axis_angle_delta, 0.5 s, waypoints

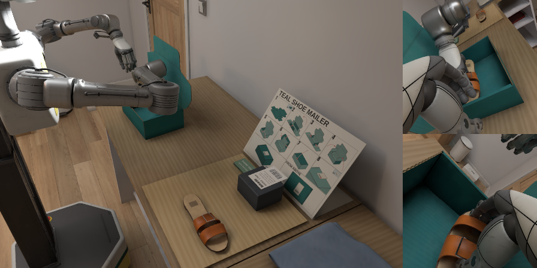R 566 117 79, 17 2 -99, -8 100 0, 56, tips 13 17 133, 25 95 136, 7 83 135, -10 90 131. L 487 287 196, 2 -8 -100, -26 96 -9, 35, tips 14 -25 134, 25 -76 135, 6 -77 135, -11 -77 131. Base. Camera 143 -1246 857, 37 73 -57, 89 -45 0

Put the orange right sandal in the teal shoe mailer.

right position: 0.2 0.0 -3.8; rotation: 0.03 -1.00 0.00 2.2; gripper: 4.1; thumb: -1.0 1.8 -0.4; index: 0.0 -0.8 0.0; middle: 0.0 -0.6 0.0; ring: 0.0 -0.5 0.0
left position: 0.0 0.0 0.0; rotation: -0.97 -0.24 0.03 0.1; gripper: 3.5; thumb: 0.0 0.0 0.0; middle: 0.0 0.1 0.0
base: 0.0 0.0 0.0
